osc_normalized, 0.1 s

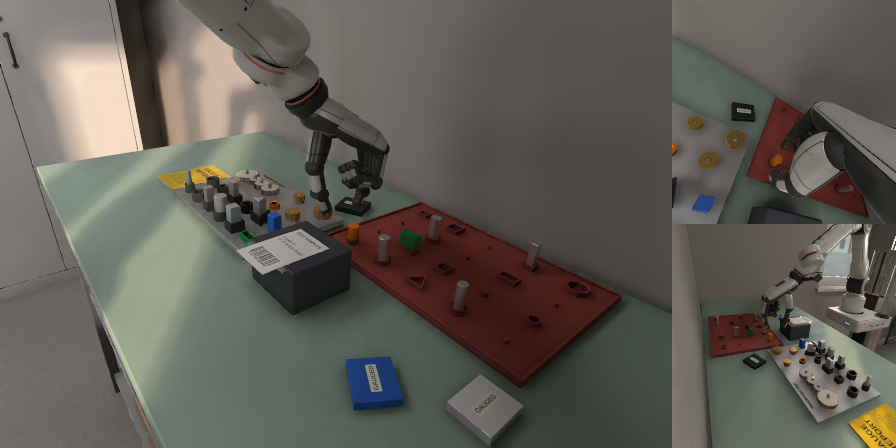R 712 187 94, 0 1 -100, 98 -17 0, 25, tips 21 34 177, 22 99 178, 9 62 105, -14 57 94, -30 55 85. Base. Camera 278 -320 394, 57 68 -46, 78 -63 3

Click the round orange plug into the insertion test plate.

[0.031, -0.033, -0.026, 0.000, 0.000, 0.000, 0.64, 0.000, 0.000, 0.000, 0.000, 0.000, 0.000, 0.000, 0.000, 0.000, 0.000, 0.000, 0.000, 0.000, 0.000, 0.000, 0.000, 0.000, 0.000]
